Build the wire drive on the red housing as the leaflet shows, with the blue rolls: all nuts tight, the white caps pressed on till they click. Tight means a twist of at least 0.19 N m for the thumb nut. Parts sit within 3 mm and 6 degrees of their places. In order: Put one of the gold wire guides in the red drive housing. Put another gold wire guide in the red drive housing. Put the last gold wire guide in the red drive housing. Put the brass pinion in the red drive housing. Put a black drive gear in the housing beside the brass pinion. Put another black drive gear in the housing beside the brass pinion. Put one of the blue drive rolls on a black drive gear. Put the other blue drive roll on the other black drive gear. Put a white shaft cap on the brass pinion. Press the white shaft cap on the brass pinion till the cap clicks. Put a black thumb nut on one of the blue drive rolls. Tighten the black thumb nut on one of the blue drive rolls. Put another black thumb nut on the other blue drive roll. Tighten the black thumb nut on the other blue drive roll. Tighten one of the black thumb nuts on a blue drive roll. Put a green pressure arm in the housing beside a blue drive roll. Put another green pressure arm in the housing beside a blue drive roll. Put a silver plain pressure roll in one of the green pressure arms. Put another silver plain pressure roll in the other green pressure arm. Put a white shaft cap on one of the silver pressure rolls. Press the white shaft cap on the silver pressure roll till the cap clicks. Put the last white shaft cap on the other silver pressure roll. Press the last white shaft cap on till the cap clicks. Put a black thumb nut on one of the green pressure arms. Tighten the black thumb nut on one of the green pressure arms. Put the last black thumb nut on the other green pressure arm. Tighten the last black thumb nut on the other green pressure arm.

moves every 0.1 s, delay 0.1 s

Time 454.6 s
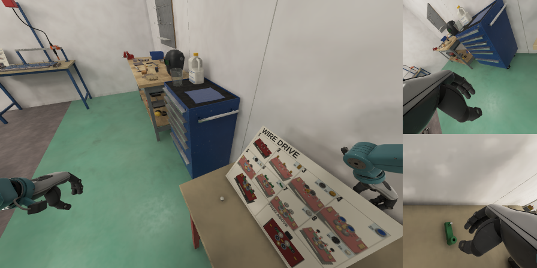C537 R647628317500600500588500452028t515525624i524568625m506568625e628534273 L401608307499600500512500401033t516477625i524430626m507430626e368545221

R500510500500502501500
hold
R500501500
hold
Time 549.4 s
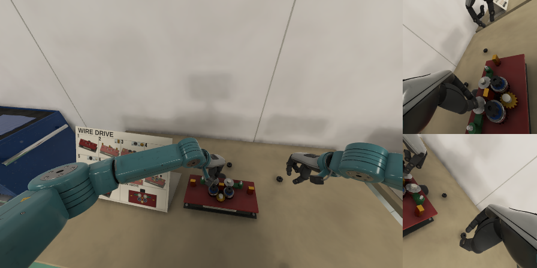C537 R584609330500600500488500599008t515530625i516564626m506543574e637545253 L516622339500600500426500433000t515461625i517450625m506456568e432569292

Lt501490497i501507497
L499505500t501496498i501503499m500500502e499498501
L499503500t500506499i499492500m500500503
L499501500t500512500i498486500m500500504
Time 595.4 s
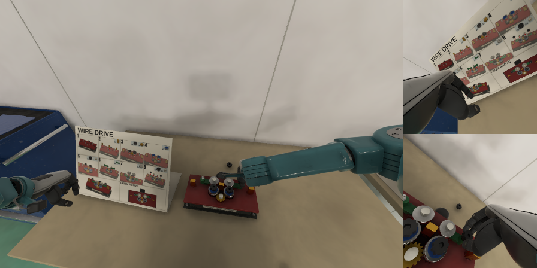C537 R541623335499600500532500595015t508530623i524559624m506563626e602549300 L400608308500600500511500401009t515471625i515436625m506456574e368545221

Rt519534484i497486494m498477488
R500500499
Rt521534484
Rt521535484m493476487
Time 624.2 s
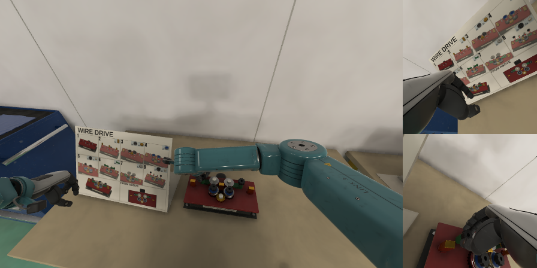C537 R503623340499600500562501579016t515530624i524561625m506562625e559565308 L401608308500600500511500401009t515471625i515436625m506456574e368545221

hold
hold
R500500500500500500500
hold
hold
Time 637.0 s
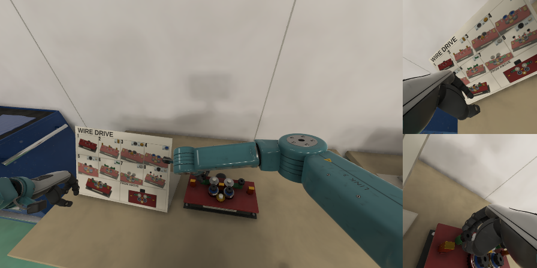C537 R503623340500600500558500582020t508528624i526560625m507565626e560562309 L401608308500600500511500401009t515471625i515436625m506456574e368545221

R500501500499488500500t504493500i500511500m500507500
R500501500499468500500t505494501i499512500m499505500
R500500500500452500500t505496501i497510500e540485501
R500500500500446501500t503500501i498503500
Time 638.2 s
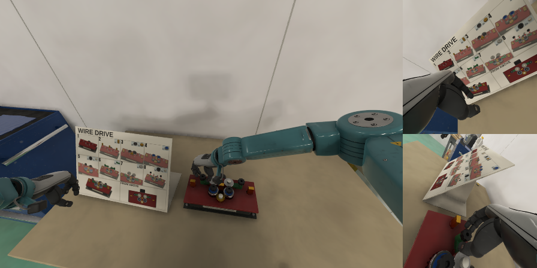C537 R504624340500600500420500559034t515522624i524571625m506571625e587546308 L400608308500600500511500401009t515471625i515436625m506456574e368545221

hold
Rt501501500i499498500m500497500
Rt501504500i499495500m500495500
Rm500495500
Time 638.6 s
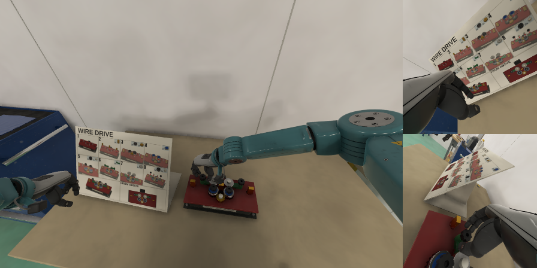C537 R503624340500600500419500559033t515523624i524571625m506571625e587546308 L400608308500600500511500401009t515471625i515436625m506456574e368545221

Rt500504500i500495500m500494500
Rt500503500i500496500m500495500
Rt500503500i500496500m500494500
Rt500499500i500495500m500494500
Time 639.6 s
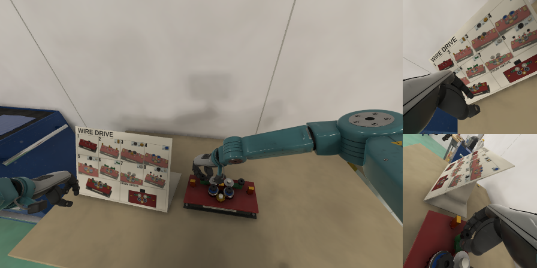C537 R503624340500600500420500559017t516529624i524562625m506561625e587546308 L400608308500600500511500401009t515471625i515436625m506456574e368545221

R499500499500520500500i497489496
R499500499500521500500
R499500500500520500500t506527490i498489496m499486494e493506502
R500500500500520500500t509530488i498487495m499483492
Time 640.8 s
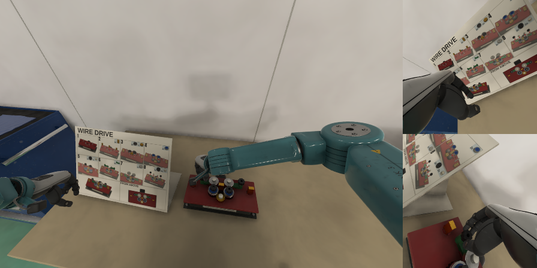C537 R503623340500600500465500594015t508531623i524561625m505561625e582553308 L400608308500600500511500401009t515471625i515436625m506456574e368545221

R499500499500501499500
R498500499500508499500
R498499499500515500500t518535484i498483493m500483491
R497499498500520500500e484503503
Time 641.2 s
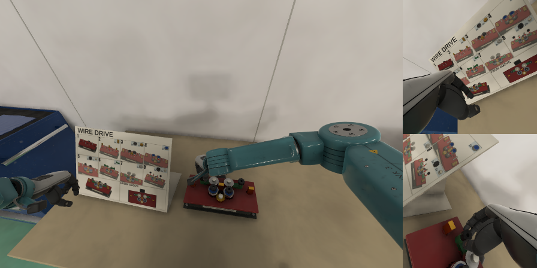C537 R503623340501600500472500596015t508531623i523561624m505560625e581553309 L400608308500600500511500401009t515471625i515436625m506456574e368545221

R497500498500520500500t520535484
R496499498500514500500
Rt521533484i494482493m501485493
hold
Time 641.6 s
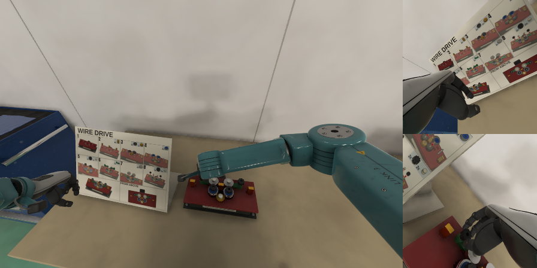C537 R504624340501600500493500600012t508533623i526561624m504558624e576555309 L400608308500600500511500401009t515471625i515436625m506456574e368545221

Rt522533484i494481492
hold
R495500499499504501500
R492499498499512501500t521534483m502490495
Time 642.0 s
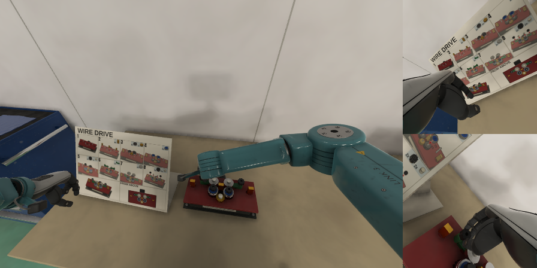C537 R504624340501600500494500600012t510532623i521563625m504555623e575555309 L400608308500600500511500401009t515471625i515436625m506456574e367545221

R490499498500518501500
R489499498500520501500t509532485i500482493m501489493
R488499498500517501500e478503502
hold
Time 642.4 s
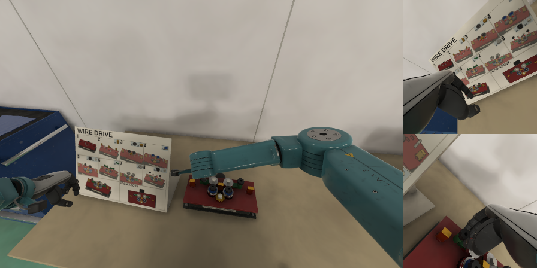C537 R504624340501600500519500598010t506534622i522562625m506556623e570558310 L400608308499600500511500401009t515471625i515436625m506456574e367545221

Rt513529488
hold
hold
R491498499t512523492i498487496m500489495
R493498499t505509498i499495499m500496499
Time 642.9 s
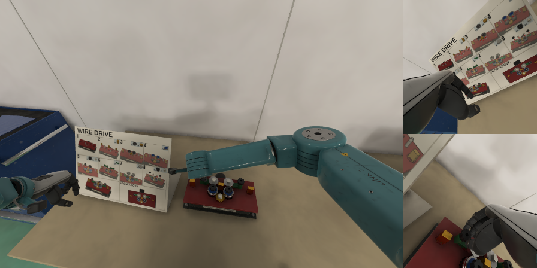C537 R504624340501600500524500597008t504536621i523561625m505557623e567557310 L400608308500600500511500401009t515471625i515436625m506456574e367545221

R495497499t500499500i500501500m500501500
R496498499t500499500i500501500
R497498500t501499499i500502499m500501499
Rt501499499i500502499m500501499
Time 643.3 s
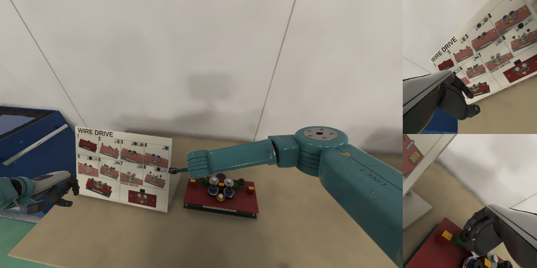C537 R504623340501600500523500597013t502533622i524563625m505559624e569557310 L400608308500600500511500401009t515471625i515436625m506456574e368545221

Rt503495500i500505500m500505500
R498499500500500500500t509492502i500506500m501508500
Rt512492503i500504501m501509501
Rt510495503i500501501m501506501
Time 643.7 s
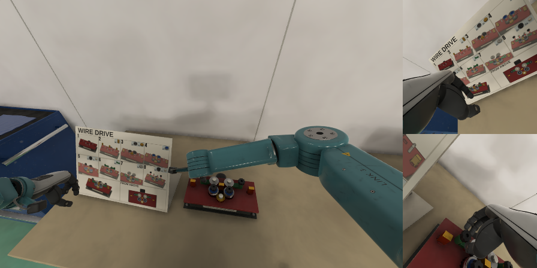C537 R503623340500600500523500597023t505528622i524568625m505564624e569557310 L400608308500600500511500401009t515471625i515436625m506456574e368545221

Rt505494502i500505501m501507501
Rt502490500i500510500m500510500
R500495500t500486500i500515500m500515500
R500488500t500487500i500513500m500513500
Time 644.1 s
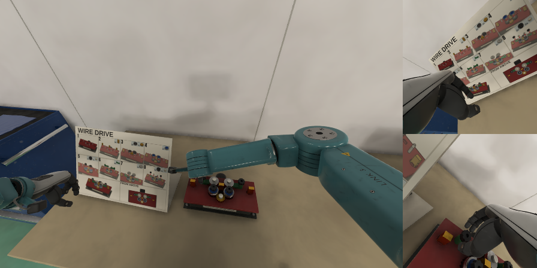C537 R503623340500600500523500597039t515520625i524574626m507574625e569557310 L400608308500600500511500401009t515471625i515436625m506456574e368545221

R501478498500498500500
R503469495500495500500
R507464488500492500500
R512464479500489500500e524475499
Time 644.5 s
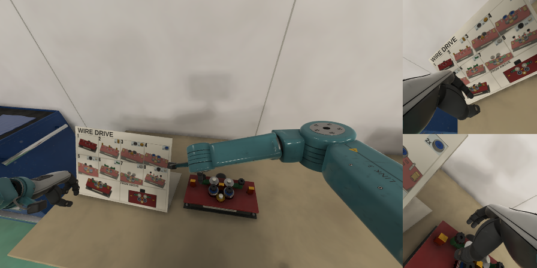C537 R504614339500600500520500598064t515507625i524586626m506587625e571553310 L401608308500600500511500401009t515471625i515436625m506456574e368545221

R516468470500486500500
R520474464499485500500
R521480462499486500500
R520486464499489499500
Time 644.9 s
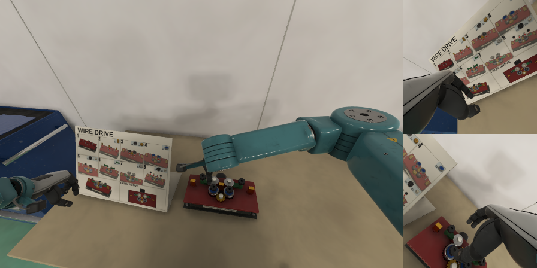C537 R510601328500600501502499600065t515507625i524587626m506587625e583544309 L401608308500600500511500401009t515471625i515436625m506456574e368545221

R517490470499492499500
R512494479499495500500
R507497487499497500500
R503499494
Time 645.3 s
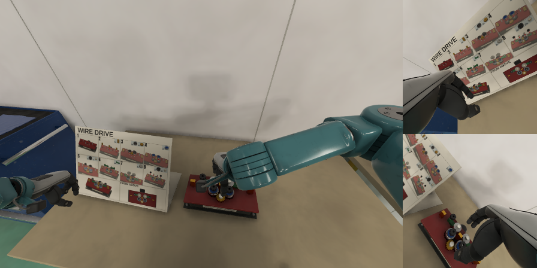C537 R517596316500600500489500599065t515507625i524587626m506587625e592542306 L401608308500600500511500401009t515471625i515436625m506456574e368545221

R501500498
hold
hold
hold
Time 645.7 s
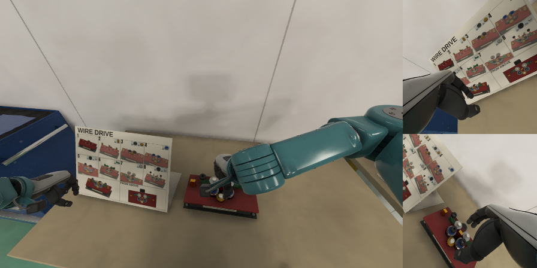C537 R518596314500600500488500599065t515507625i524587626m506587625e593542306 L401608308500600500511500401009t515471625i515436625m506456574e368545221

hold
hold
hold
hold
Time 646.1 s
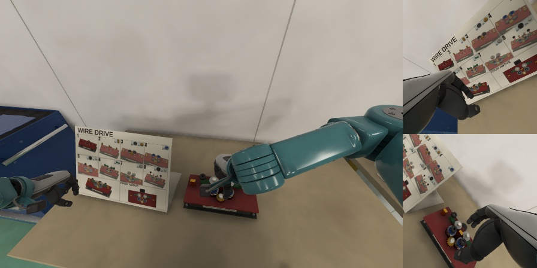C537 R518596314500600500488500599065t515507625i524587626m506587625e593542306 L401608308500600500511500401009t515471625i515436625m506456574e368545221

hold
hold
hold
hold
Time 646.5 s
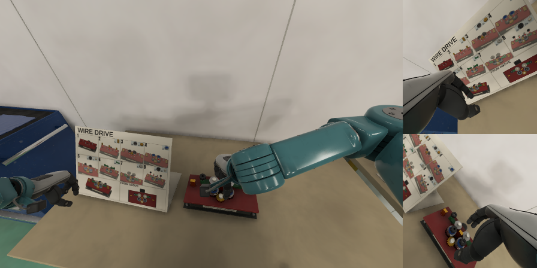C537 R518596314500600500488500599065t515507625i524587626m506587625e593542306 L401608308500600500511500401009t515471625i515436625m506456574e368545221

done
